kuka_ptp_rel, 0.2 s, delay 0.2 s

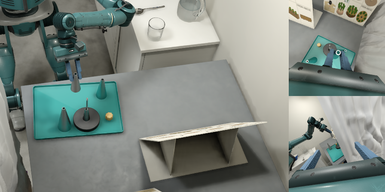R joints -14 42 47 123 -57 73 -35, 359 -324 290, 57 82 -7, 80 -57 -17, 110. L joints 85 27 -65 102 -124 101 66, 549 97 266, 57 2 -82, 4 -100 0, 21. Torso joints 380. Base. Camera 1453 -144 1530, -49 30 -82, 35 93 13

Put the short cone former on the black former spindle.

L: PTP_REL {A1 0.03, A2 -0.10, A3 0.00, A4 -0.24, A5 -0.03, A6 0.03, A7 0.06}
L: GRIP(11.0)
